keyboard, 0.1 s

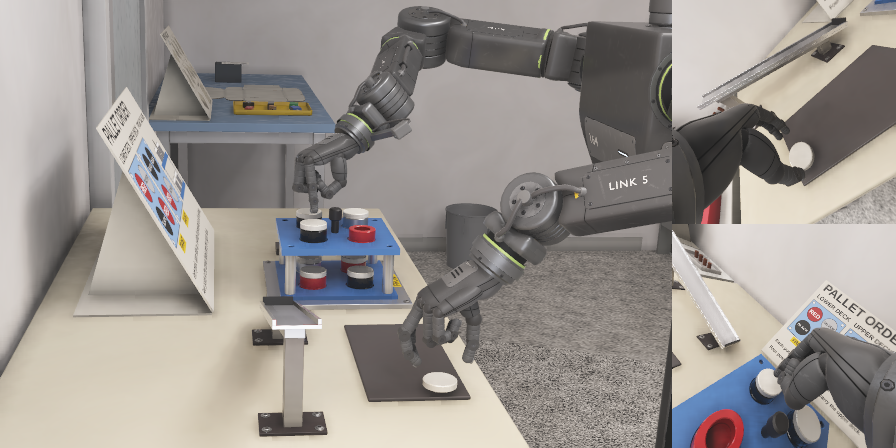R -22 341 1343, -13 96 -25, -89 -22 -40, 0, tips 17 37 67, 15 40 104, 5 37 62, -8 34 55, -19 33 51. L 135 427 1007, 0 100 0, 99 0 11, 49, tips 12 -8 105, 20 -70 106, 6 -70 105, -8 -34 56, -18 -33 50. Camera 476, 1 26 96, 100 -3 0

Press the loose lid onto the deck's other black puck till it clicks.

-
